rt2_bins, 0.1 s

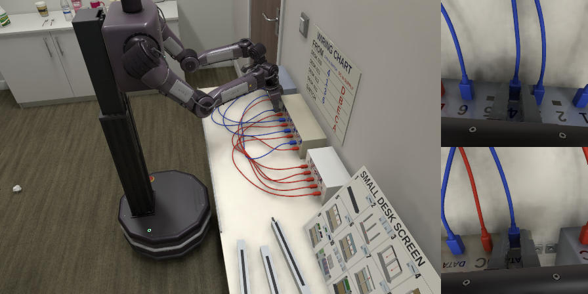R 616 5 799, 22 0 -98, 0 100 0, 14. L 618 207 799, 25 1 -97, 1 100 1, 14. Base. Camera 205 -1257 1699, 8 75 -65, 99 -14 -4

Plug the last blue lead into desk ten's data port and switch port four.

0 130 128 128 128 126 128 255 131 128 128 128 127 128 255 128 128 128
